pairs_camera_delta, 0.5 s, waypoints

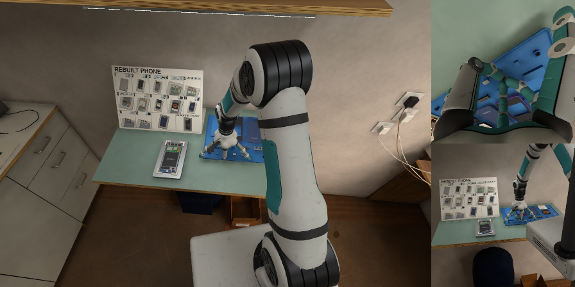R 42 38 965, 0 61 79, 6 -79 61, 9, tips 0 -12 132, 105 -34 135, 7 10 133, -7 10 132, -105 -34 135. Base. Camera 817, 0 -61 -80

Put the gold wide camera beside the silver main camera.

position x=-164 y=-39 z=+0 rotation rx=+0.0 ry=+0.4 rz=+0.8 grip=-2 thumb thumb_x=+0 thumb_y=+1 thumb_z=+0 index index_x=+0 index_y=+0 index_z=+0 middle middle_x=-1 middle_y=+0 middle_z=+0 ring ring_x=+1 ring_y=-1 ring_z=-1 little little_x=+0 little_y=+0 little_z=+0 | base forward=+0 left=+0 turn_left=+0.0
